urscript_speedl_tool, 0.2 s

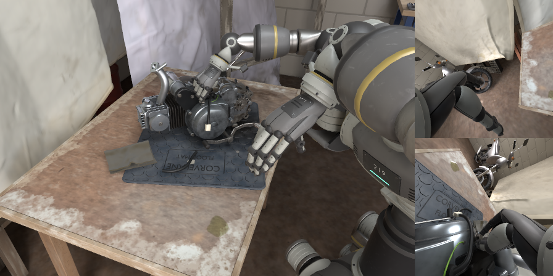R -15 546 983, -31 93 18, -50 0 -87, 3, tips 13 28 105, 13 50 105, 6 36 62, -9 34 55, -18 33 50. L 117 347 430, 0 100 0, 92 0 40, 81, tips 13 10 103, 18 -89 104, 3 -90 105, -11 -90 102, -24 -88 86. Camera 739, 0 59 81, 100 0 0

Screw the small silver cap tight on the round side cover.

speedl(in_tool([0.000, 0.002, 0.001, 0.37, 0.00, 0.90]), a=5) # right
rq_move(255) # right
set_thumb([0.002, 0.007, -0.003]) # right
set_index([0.000, -0.008, -0.003]) # right
set_middle([0.000, 0.000, -0.005]) # right
set_ring([0.000, -0.002, -0.005]) # right
set_little([0.000, 0.000, 0.000]) # right
speedl(in_tool([0.000, 0.000, 0.000, 0.00, 0.00, 0.00]), a=5) # left
rq_move(0) # left
set_thumb([0.000, 0.000, 0.000]) # left
set_index([0.000, 0.000, 0.000]) # left
set_middle([0.000, 0.000, 0.000]) # left
set_ring([0.000, 0.000, 0.000]) # left
set_little([0.000, 0.000, 0.000]) # left
